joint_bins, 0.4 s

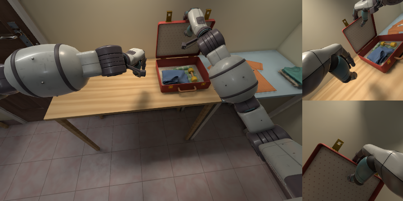R joints 58 34 -20 107 -2 -41 41, 908 -273 293, 81 1 -59, 59 0 81, 37, tips 21 29 153, 30 88 155, 6 86 154. L joints 103 43 -87 123 28 -64 71, 704 -5 180, 28 -12 -95, -89 35 -30, 22, tips 21 -37 153, 30 -79 154, 6 -79 154. Torso joints 434. Base. Head -6 54. Camera 210 -8 599, 59 -6 -81, -10 -99 0

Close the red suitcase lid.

108 128 138 145 116 133 132 78 128 129 128 128 127 128 128 128 128 128 128 128 128 128 128 128 46 128 128 128 128 128 128 128 128 128 128 128 128 128 128 128
